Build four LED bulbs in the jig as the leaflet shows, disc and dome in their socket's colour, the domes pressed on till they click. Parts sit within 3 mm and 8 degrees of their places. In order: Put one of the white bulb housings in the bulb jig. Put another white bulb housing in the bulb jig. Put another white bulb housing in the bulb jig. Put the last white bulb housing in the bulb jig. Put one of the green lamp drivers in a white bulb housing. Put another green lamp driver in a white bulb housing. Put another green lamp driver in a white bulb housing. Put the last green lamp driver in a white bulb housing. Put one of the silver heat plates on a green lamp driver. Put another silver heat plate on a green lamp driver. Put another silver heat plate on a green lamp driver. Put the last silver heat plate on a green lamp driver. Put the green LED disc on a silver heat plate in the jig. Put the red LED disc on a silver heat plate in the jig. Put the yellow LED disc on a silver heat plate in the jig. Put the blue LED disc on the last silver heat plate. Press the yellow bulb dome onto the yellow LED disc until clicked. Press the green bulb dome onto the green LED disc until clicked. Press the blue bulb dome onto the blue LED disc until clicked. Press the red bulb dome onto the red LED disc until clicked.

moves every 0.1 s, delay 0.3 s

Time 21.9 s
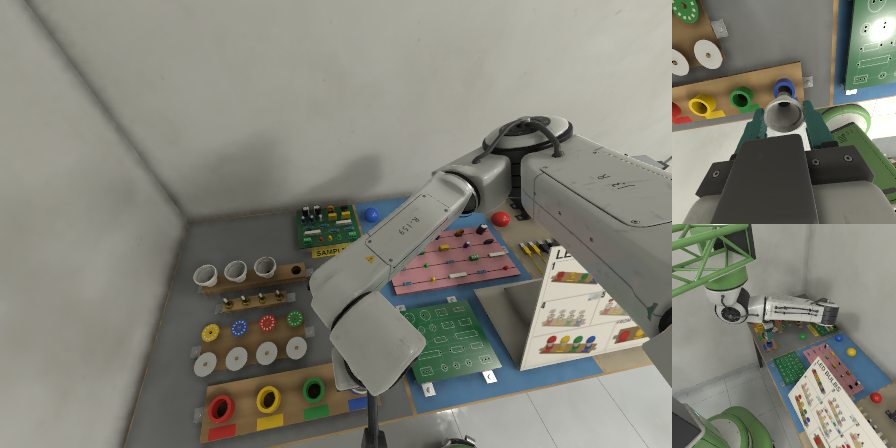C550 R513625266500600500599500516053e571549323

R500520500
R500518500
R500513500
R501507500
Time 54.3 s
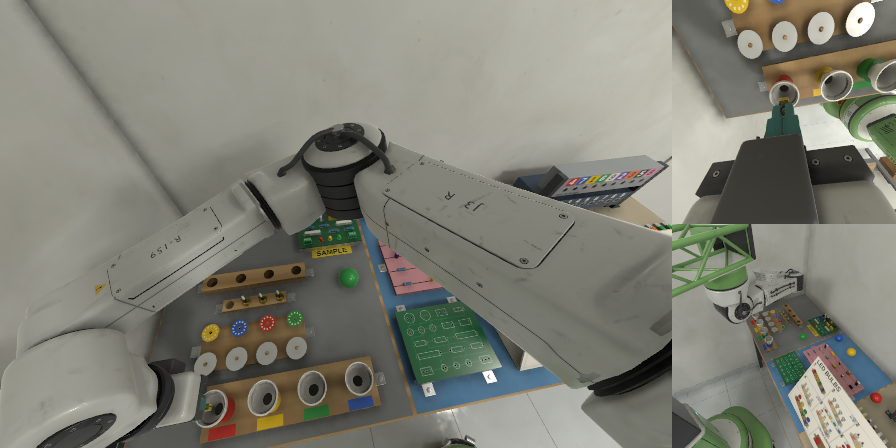C550 R446619254500600500599500516005e506544309

R500508500
R500516500
R500523500
R501526500
R501525500
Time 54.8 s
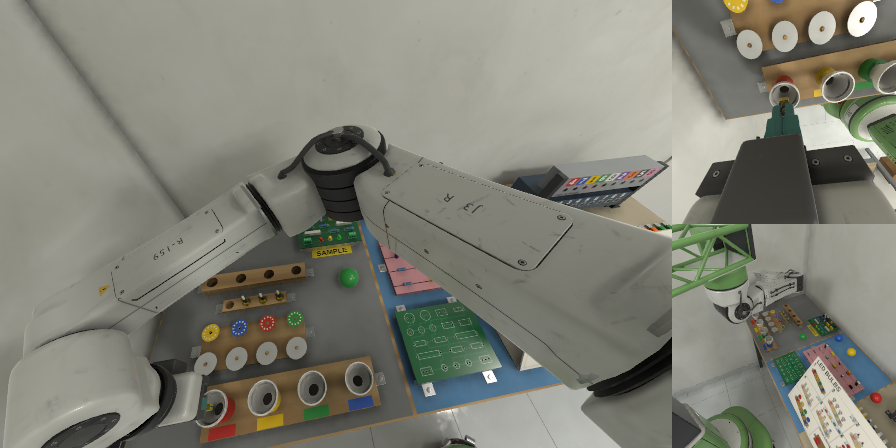C550 R446622254500600500599500516005e506545309

R500520500
R500511499
hold
hold
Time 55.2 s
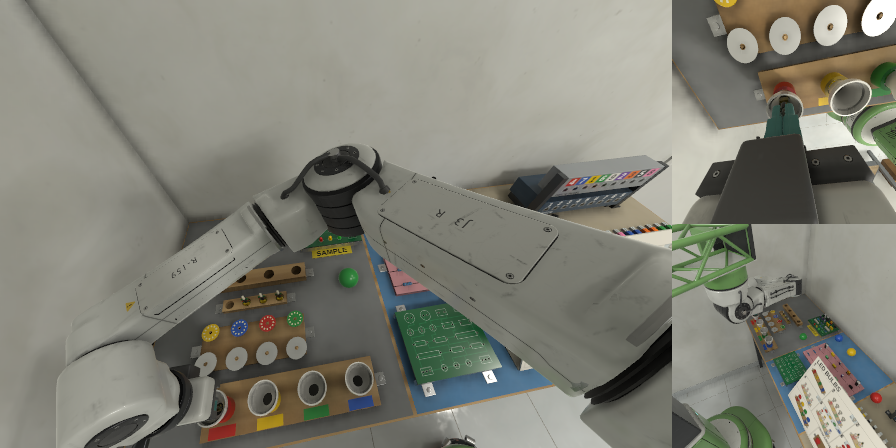C550 R446632255500600500599500516005e506551307

hold
hold
R500500500500500500510
hold
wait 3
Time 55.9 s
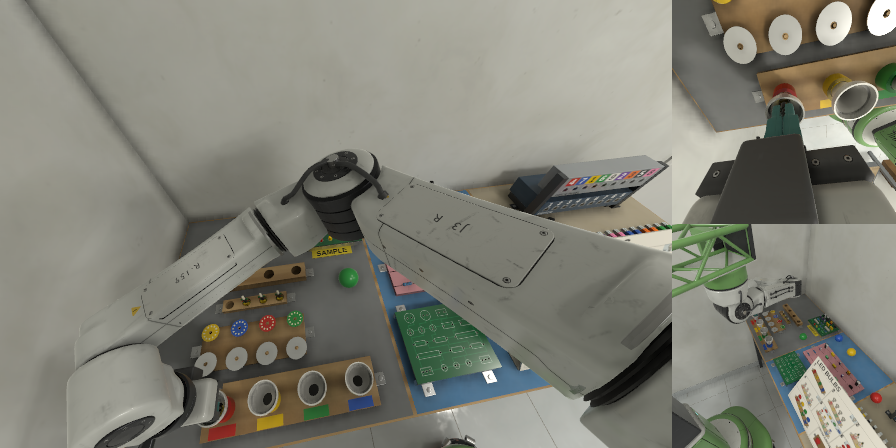C550 R446634254500600500599500516005e506552306

hold
hold
hold
R500498500
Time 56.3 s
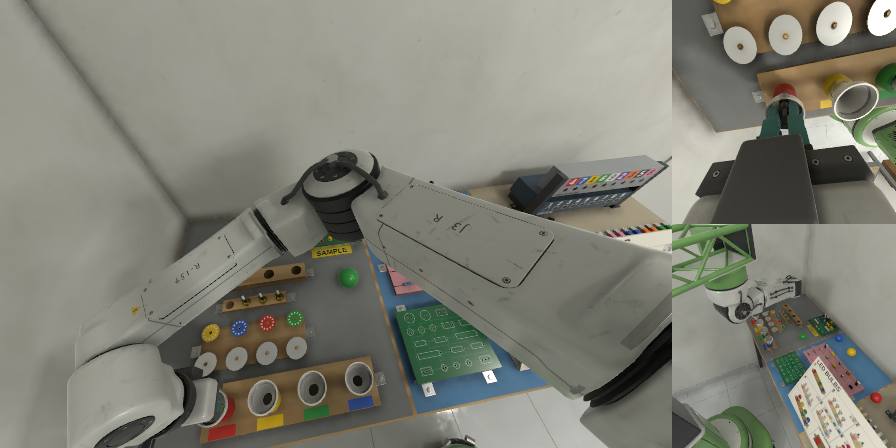C550 R446634254500600500599500516015e506552306

R500490500
R500483503
R500482516
R500485531
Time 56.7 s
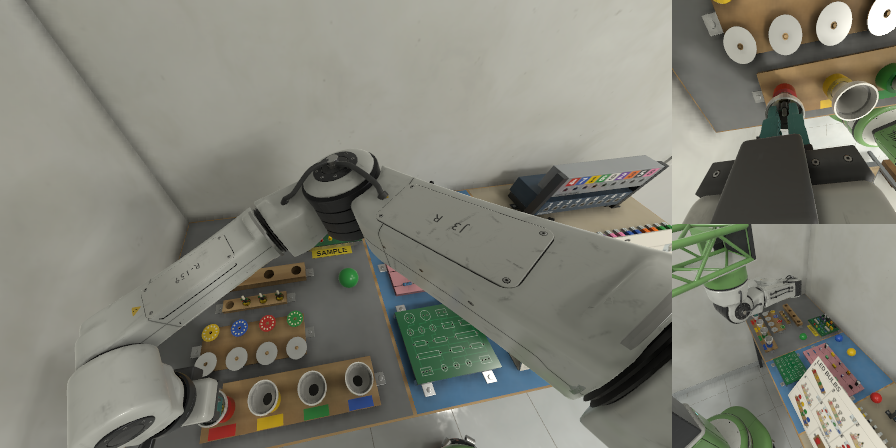C550 R446634254500600500599500516015e506552306

R499491543
R499497548e523498514
R499502551
R499504551
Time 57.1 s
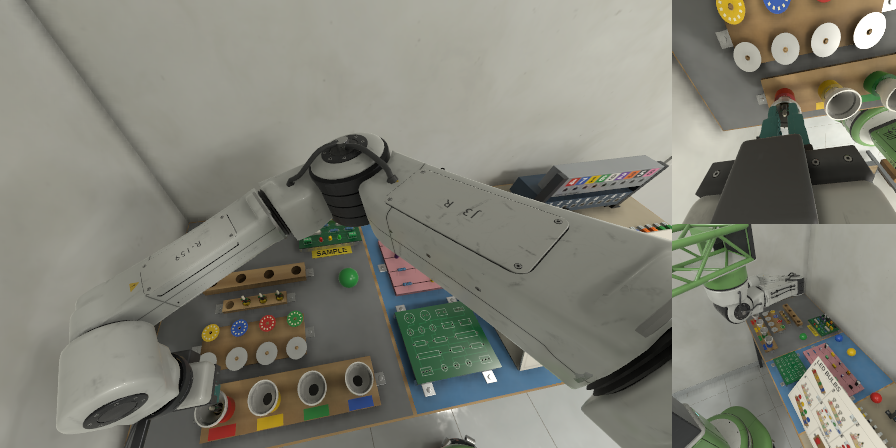C550 R446627261500600500599500516015e509547310

R498505551
R498506550
R499509550
R499511546
